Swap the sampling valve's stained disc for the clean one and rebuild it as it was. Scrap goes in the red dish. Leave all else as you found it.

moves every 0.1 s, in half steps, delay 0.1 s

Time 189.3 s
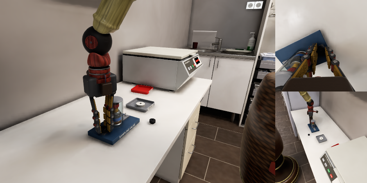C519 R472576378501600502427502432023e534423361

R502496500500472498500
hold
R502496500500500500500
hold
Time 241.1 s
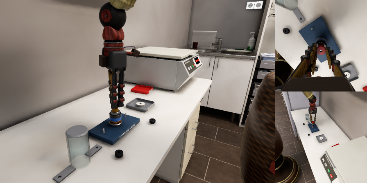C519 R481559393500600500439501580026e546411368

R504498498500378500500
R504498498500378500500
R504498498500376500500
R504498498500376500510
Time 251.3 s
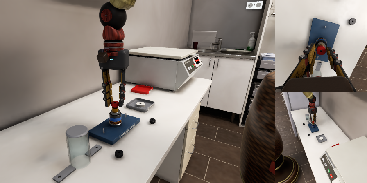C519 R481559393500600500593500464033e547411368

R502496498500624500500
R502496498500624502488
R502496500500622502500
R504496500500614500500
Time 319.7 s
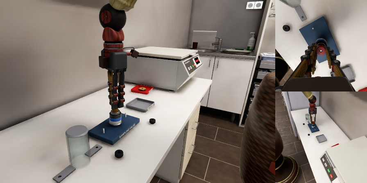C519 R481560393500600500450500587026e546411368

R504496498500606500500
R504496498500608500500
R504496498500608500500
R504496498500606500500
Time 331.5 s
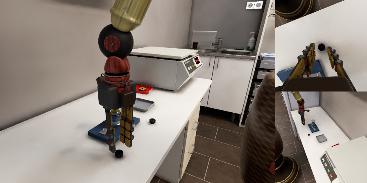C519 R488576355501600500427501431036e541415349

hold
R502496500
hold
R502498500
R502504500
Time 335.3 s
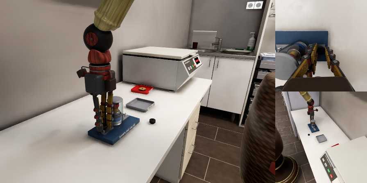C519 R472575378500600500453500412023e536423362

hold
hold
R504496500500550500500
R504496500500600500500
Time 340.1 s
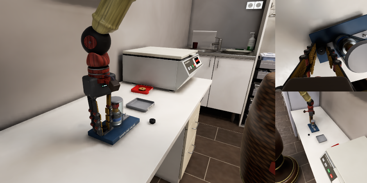C519 R472576378502600502564497576031e535424361

R502496500500376498500
R502494500500376496500
R504496498500378496500
R502496498498378496500
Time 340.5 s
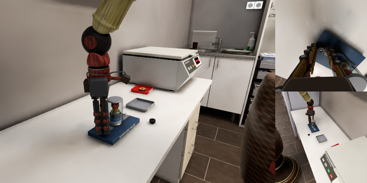C519 R473576378502600503480498598031e535424361

R502496500498376498500
R502494500498376498500
R504496500500376498500
R502496498500376496500
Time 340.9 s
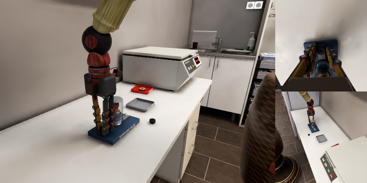C519 R473576378501600502412500547031e535423361

R502496498500376496500
R502496500498376496500
R504496500498376496488
R502496500498376498500
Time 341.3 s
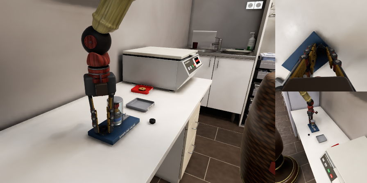C519 R472576378501600502408502460031e534423361

R502496498498384498500
R502496500500426498500
R504496500500472500500
hold
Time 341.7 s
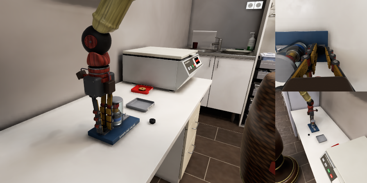C519 R472576378501600502453503412024e534423361

hold
R504496498500500500495
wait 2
R502496500500550500500
R502496500502600502500
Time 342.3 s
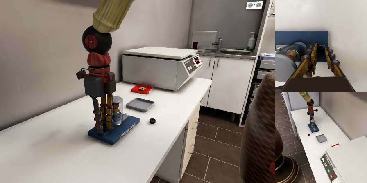C519 R472576378501600502453502412023e535423361

R502496500502622504500
R502496498502624504500
R502496498500624504500
R502496498502624504500
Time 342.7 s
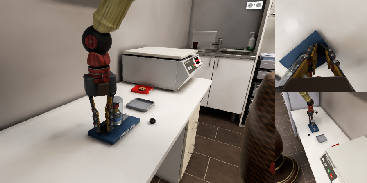C519 R472576378501600502404502471023e535423361

R502496500502624504500
R502496500502624504500
R502496500500624504500
R502496498502624506500
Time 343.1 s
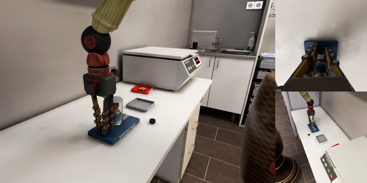C519 R472576378502600503418500557023e534423361

R502496498502624506500
R502496498502624504500
R502496498502624504500
R502496500502624504500
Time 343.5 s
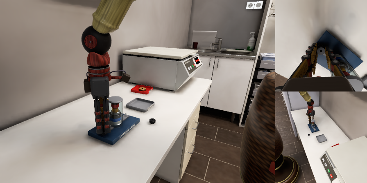C519 R473576378502600502493498600023e535424361

R502496500502624504500
R502496500502624504500
R502496498502624504500
R502496498502624504500
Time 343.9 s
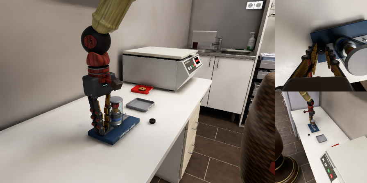C519 R473576378502600502573497568023e535424361

R502496500502624504500
R502496500502624504500
R502496500502624504500
R502496500504622506500
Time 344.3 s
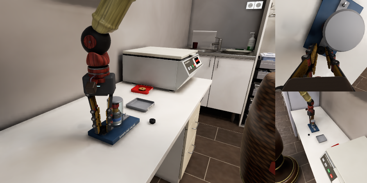C519 R473576378502600501599498485023e535424361

R502496500504622506500
R502496500502624504510
R502496500502624504507
R502496500502616504500
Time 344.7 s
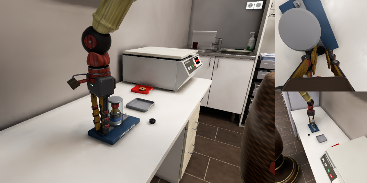C519 R473576378502600501551500414023e535424361

R502496500502574504500
R502498500502530502500
R502498498
hold
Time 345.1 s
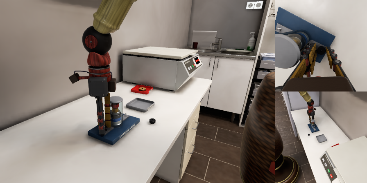C519 R472576378501600502497502400030e535424361

hold
hold
R504496500500450498500
R502496500500400498500
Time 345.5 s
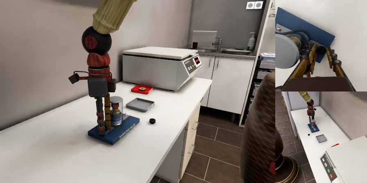C519 R472576378501600502497502400030e535424361

R502496500498378496500
R502496500498376496500
R502496500498376496500
R504496498498376498500
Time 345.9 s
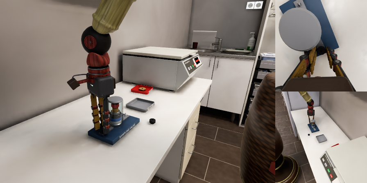C519 R472576378502600502569500428030e535424361

R504496498498376498500
R504496500500376496500
R502496500500376496500
R502496500498376496500
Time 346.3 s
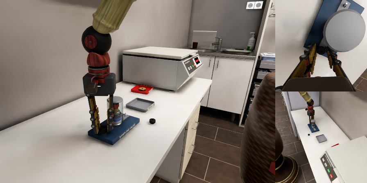C519 R473576378502600502600498509030e535424361

R502496500498378496500
R504496500498378498500
R502496498498376498500
R502496500498376496500
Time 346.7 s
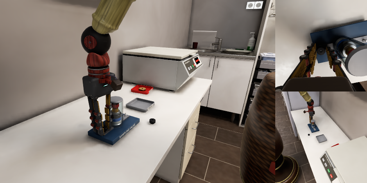C519 R473576378502600502556497583030e535424361

R502496500500376496500
R502496500500376498500
R502496498498376498500
R502496498498376496500
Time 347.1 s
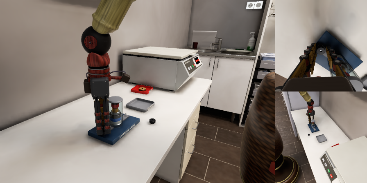C519 R473576378501600503470498595030e535424361

R502496500500376496500
R502496500500376498500
R502496498498376498500
R504496498498378496500
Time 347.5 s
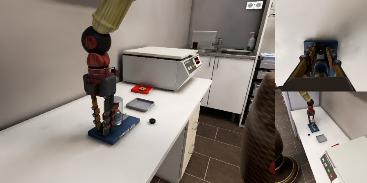C519 R472576378501600503407500536030e534423361

R504496500498378496500
R502496500498376498488
R502496500498376498500
R504496498500384498500
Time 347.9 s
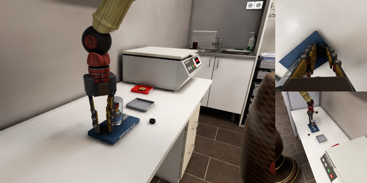C519 R472576378501600502413502450030e534423361

R504496498500426498500
R502496500500470500500
hold
hold
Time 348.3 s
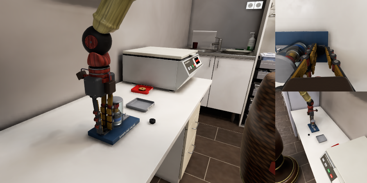C519 R473576378501600502453502412024e534423361

hold
R502496500
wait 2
R502496500500550502500
R502496500502600502500
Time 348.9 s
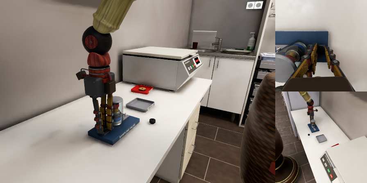C519 R473576378501600502453502412023e534423361

R502496500502622502500
R502496500502624504500
R504496500502624504500
R504496500502624504500
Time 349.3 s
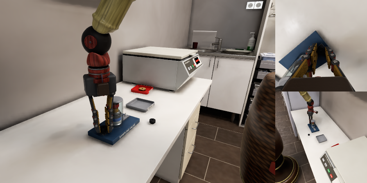C519 R472576378501600502404502471023e534423361

R504496500502624504500
R504498500502624504500
R504498500502624504500
R504498500502624504500
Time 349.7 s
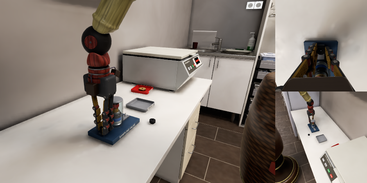C519 R472576378501600503418500557023e535423361

R504498500502624504500
R504498498502624504500
R504498498502624504500
R502498498502624504500
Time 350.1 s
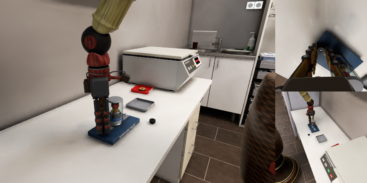C519 R473576378502600502493498600023e535424361

R502498498502624504500
R502498498502624504500
R502498498502624504500
R502498500502624504500
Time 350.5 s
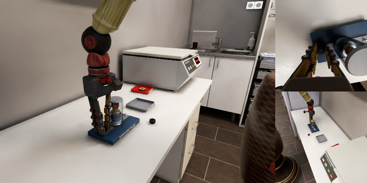C519 R473576378502600502573497568023e535424361

R502498500502624504500
R502498500502624504500
R502498500502624504500
R502498500502624506500
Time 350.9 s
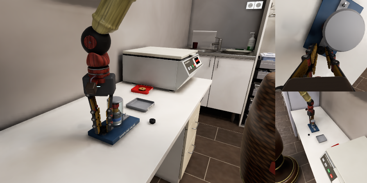C519 R473576378502600502599498485023e535424361

R502498500502624506500
R502498500502624504510
R502498500502624504507
R502498500502616504500
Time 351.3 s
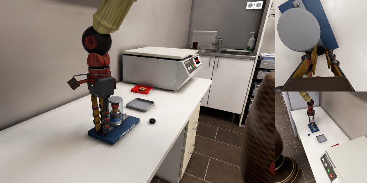C519 R473576378502600502551500414023e535424361

R502496500502574502500
hold
hold
R504496498500500502500
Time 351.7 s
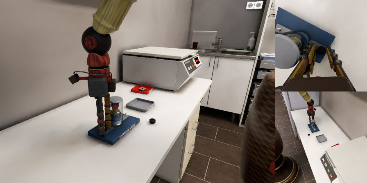C519 R472577378502600502498502400030e535424361

hold
R502496500
hold
hold
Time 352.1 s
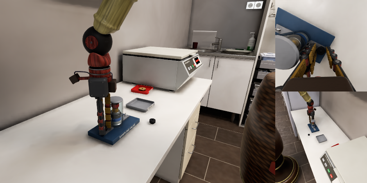C519 R473577378501600502498502400030e536424361

hold
R502496500500450498500
R504496500500400498500
R502496498500378496500
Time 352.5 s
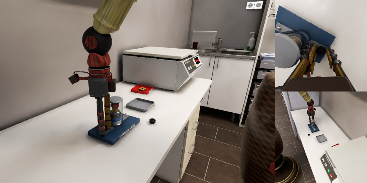C519 R473577378501600502510502401030e535424361

R502496498498378496500
R502496500498376496500
R504498500498376498500
R504498500498376498500
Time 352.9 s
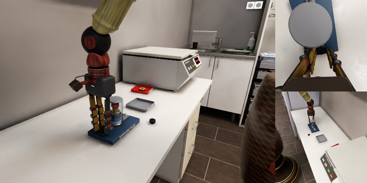C519 R472577378502600502583500445030e535424361

R502496500498376496500
R502496500500376496500
R502496498500376498500
R502496498498376498500
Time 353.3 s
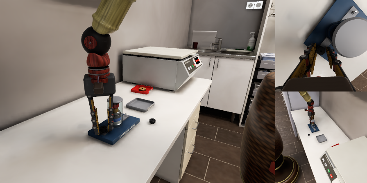C519 R473577378502600502595498531030e535424361

R504496500498376496500
R504496500500378496500
R502496500500378496500
R502496498498376496500
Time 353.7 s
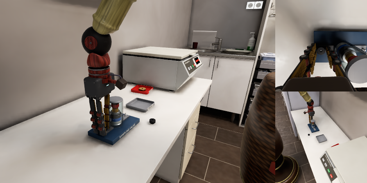C519 R473577378502600503536497593030e535424361

R502496500498376496500
R502496500498376498500
R502496500498376498500
R502496500500376498500
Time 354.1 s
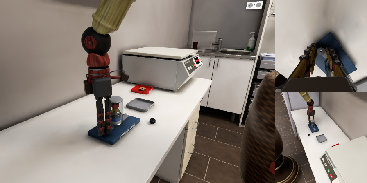C519 R473577378502600502450499586030e535424361

R502496500500376498500
R502496498498376496500
R502496498498376496500
R502496500500376498500
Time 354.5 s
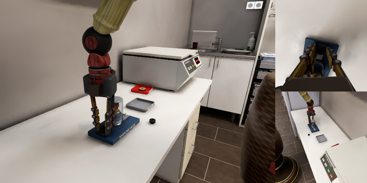C519 R473577378501600502401501515030e534424361

R504496500500376498488
R504496498498378496500
R502496498498386496500
R502496500500426498500
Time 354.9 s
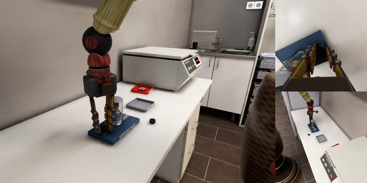C519 R473577378501600502427502432030e534423361

R502496500500470500500
hold
hold
hold
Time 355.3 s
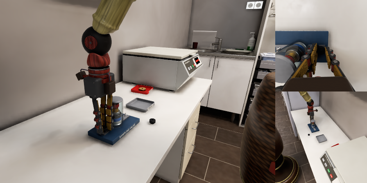C519 R472577378501600502453502412023e534423361

hold
R504496500500550502500
R504496500502600504500
R504496498502622504500
R504496498502624504500
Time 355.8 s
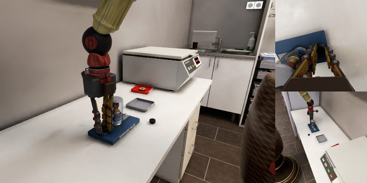C519 R472577378501600502426502433023e534423361

R504496498500624504500
R504496498500624504500
R504496498500624504500
R504496498502624504500
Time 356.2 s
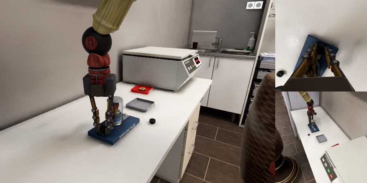C519 R472577378501600502401501516023e535424361

R504496498502624504500
R502496498502624504500
R502496498500624504500
R502496498502624504500
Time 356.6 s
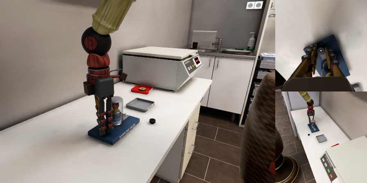C519 R473577378502600503450499587023e534424361

R502496498502624504500
R502496498502624504500
R502496498502624504500
R502496498502624504500
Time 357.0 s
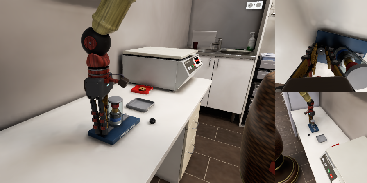C519 R473577378502600502537497593023e535424361

R502496498502624504500
R502496498502624506500
R502496498502624506500
R502496498502624504500
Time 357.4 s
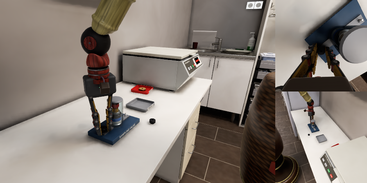C519 R473577378502600502595497530023e535424361

R502496500500624504500
R502496500502624506500
R502496500502624506500
R502496498502624504510
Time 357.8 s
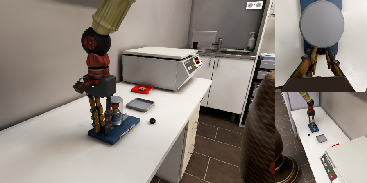C519 R473577378502600501583499444023e535425361

R502496500502624504507
R502496500502616504500
R504496498502574502500
R504496498502528502500
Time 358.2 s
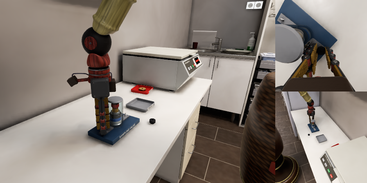C519 R472577378501600501510501401023e535425361

hold
R502496500
hold
hold
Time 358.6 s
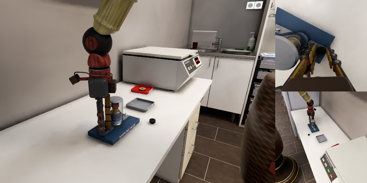C519 R473577378501600502498502400030e535424361

hold
R502496500500450498500
R502496500500402496500
R502496498498378496500
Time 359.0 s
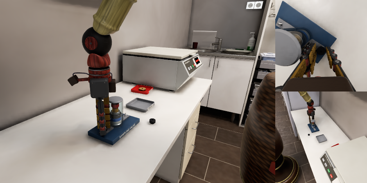C519 R473577378501600502521502402030e535425361

R502496498498376498500
R502496500498376498500
R502496500498376498500
R502496500498376496500
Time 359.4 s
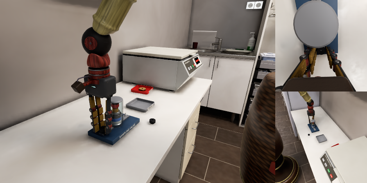C519 R472577378501600502589500455030e535425361

R504496500500376496500
R502496500500376498500
R502496500498378498500
R502496500498378496500
